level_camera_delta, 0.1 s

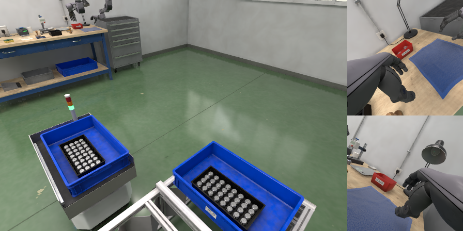R -1324 530 3532, -62 77 15, -67 -62 40, 58, tips 15 10 125, 24 83 125, 5 84 125, -14 84 122, -36 83 109. L -1486 479 3277, 19 98 4, 50 -6 -86, 58, tips 15 -11 124, 24 -83 126, 5 -84 125, -14 -84 122, -36 -84 109. Base. Camera 1046, 0 56 83, 100 0 0

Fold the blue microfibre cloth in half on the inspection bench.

R513507502489491489501t500499500i500500500m500500500r500500500l500500500 L507508525501501498499t500500500i500500500m500499500r500500500l500499500
